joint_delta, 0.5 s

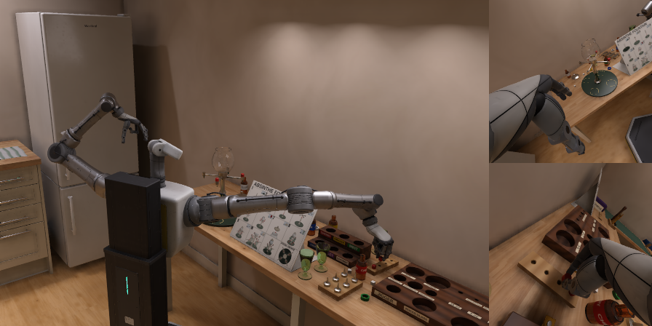R joints 76 101 -104 45 -94 71 -102, 378 -919 865, 0 0 -100, -41 -91 0, 3, tips 16 37 134, 17 63 135, 7 48 70, -11 45 61. L joints 14 106 51 115 138 -95 27, 343 351 1223, -9 -15 -98, -85 53 0, 99, tips 9 6 133, 26 -109 135, 7 -109 135, -11 -44 72. Torso joints 552. Base. Camera -1351 -1042 1782, 87 39 -30, 42 -91 3

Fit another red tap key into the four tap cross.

R597565567615392598483497t504533486i507467483m500501498r500502499 L500500500500500500500501t500501500i500500500m500500500r500500500
